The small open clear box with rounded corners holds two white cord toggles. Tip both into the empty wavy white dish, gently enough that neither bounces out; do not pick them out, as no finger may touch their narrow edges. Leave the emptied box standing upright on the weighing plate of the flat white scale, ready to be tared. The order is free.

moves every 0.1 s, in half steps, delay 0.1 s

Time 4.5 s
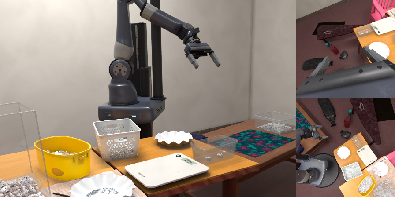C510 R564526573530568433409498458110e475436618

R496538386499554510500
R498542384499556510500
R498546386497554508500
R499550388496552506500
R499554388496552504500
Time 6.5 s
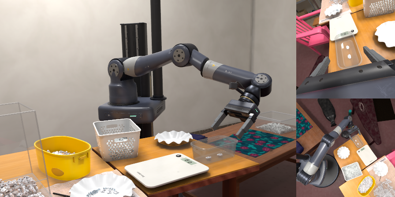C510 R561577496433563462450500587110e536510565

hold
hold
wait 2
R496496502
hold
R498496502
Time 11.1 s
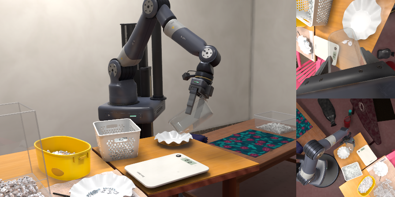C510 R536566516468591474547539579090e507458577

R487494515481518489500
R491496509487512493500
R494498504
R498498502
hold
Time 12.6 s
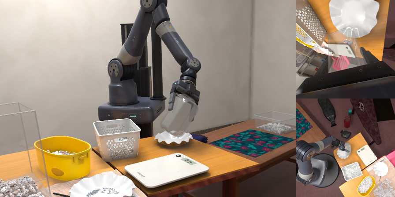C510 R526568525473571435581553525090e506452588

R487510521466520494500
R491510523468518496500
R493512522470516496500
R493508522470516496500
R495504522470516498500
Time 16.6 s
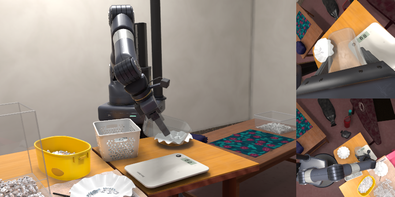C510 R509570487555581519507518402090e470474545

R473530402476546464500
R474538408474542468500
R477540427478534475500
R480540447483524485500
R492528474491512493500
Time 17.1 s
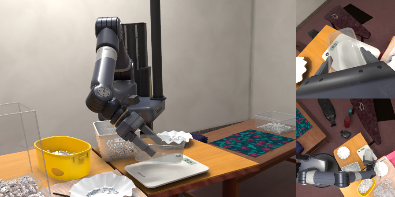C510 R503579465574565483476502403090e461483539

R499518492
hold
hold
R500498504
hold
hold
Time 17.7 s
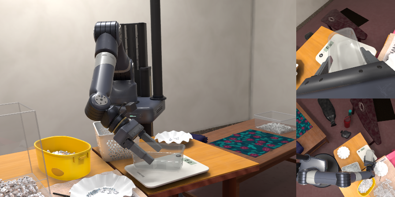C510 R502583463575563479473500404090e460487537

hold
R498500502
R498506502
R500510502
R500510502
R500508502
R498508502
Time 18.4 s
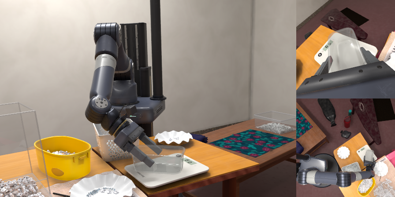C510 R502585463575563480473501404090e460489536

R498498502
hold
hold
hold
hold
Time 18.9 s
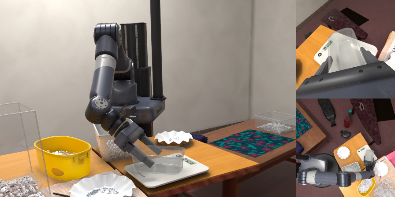C510 R502585463575563480473501404090e460489536

hold
R500498502498500500520
hold
hold
hold
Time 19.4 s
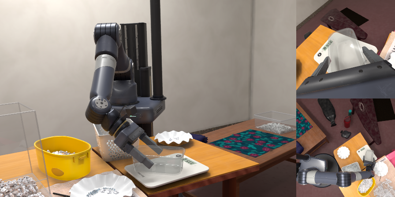C510 R502585463575563479473500404110e461489536

hold
hold
R492486503
R482472505
R469452510
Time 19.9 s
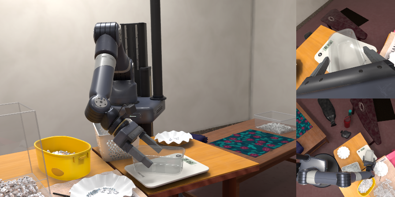C510 R501583463575563479473500404110e460487537

R461436515
R455428515
R457430515
R467446510
R480466507
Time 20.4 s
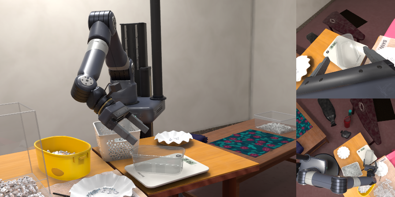C510 R490566466575563479473500404110e454475544

R490484505
hold
hold
hold
hold
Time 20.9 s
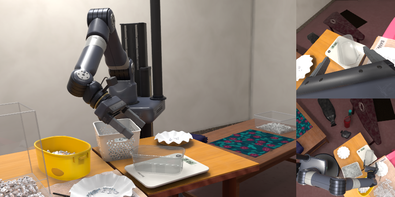C510 R489564467575563479473500404110e454474545

hold
hold
hold
hold
hold
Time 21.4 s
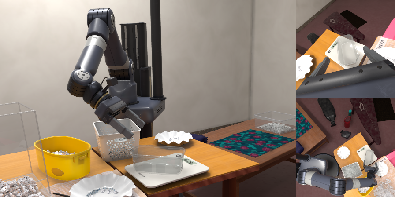C510 R489564467575563479473500404110e454474545

done
